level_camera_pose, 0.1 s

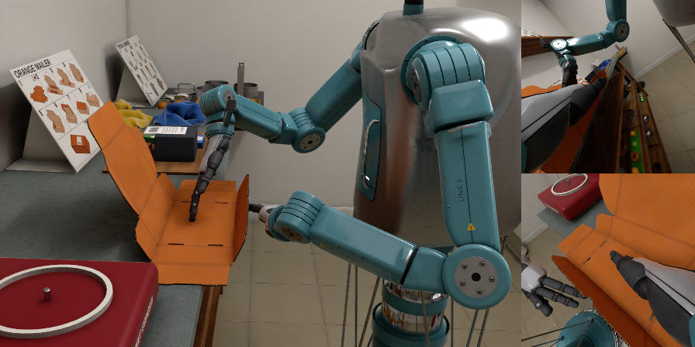R -37 454 1143, 65 63 -42, -76 54 -36, 30, tips 55 104 74, 27 143 97, 4 154 101. L 36 523 1021, -13 93 34, 33 36 -87, 29, tips 56 -104 74, 27 -142 99, 4 -154 102. Base. Camera 1317, 1 33 94, 100 -4 0
R491613536565563458424554464030t500500500i500500500m500500500 L509631505487593534533536413029t500500500i500500500m500500500 B500500500

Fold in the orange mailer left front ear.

R492616537570559459429562467026m478493503 L514630501501593535546531417029i500498497m500501500
